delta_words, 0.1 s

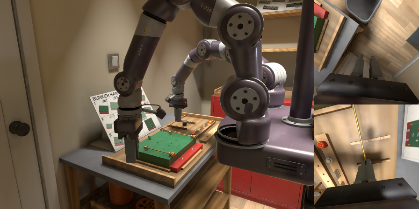R 111 407 1268, 0 100 0, -84 0 54, 3. L -81 314 625, 0 100 -1, -16 -1 -99, 20. Base. Camera 494, -1 24 97, 100 3 0

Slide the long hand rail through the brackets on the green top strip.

R left 2 near 3 tipaway 0 close 3 L right 0 B500500500
